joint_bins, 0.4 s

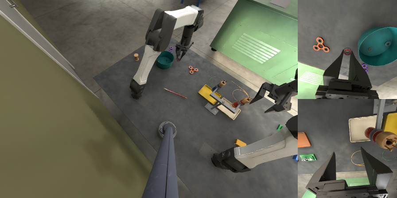R joints 1 29 69 86 90 2, 398 -293 121, -7 -1 -100, 1 100 -1, 75. L joints 7 33 68 77 86 13, 435 233 94, 2 -7 -100, -10 99 -8, 21. Camera -115 39 622, 30 26 -92, 65 -76 0

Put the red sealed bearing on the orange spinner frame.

128 128 128 128 128 128 255 145 140 111 125 127 88 37
